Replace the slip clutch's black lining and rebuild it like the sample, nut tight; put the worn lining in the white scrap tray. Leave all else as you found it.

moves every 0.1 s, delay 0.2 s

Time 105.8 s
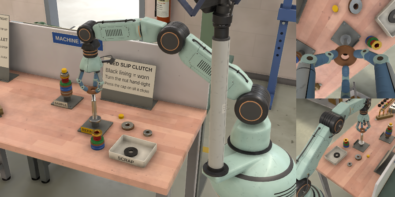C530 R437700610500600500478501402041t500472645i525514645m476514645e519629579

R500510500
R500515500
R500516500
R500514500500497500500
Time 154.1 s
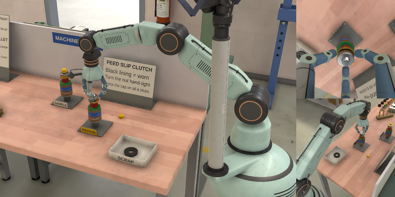C530 R438710611500600500484500599046t500469647i527516646m473516646e518631580

R500500500501446500500
R500500500501445500500
R500500500500445500500
R500500500500446500500
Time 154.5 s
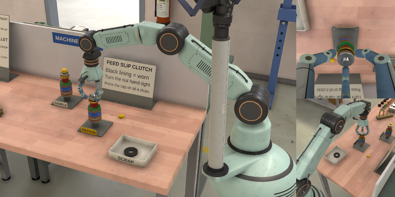C530 R438710611500600500422500563048t500468646i527516646m472516646e518631580

R500500500501445500500
R500500500501444500500
R500500500501445500500
R500500500501446500500
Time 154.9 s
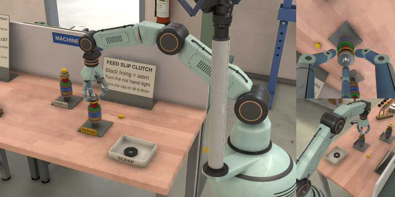C530 R438710611500600500401500485048t500468646i527516646m472516646e518631580

R500500500500446500500
R500500500500445500500
R500500500501446500500
R500500500501445500500
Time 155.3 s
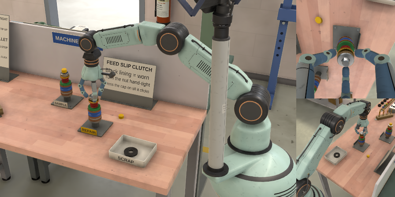C530 R438710611500600500453499412048t500468646i527516646m472517646e518631580

R500500500501444500500
R500500500501445500500
R500500500501445500500
R500500500500449500500
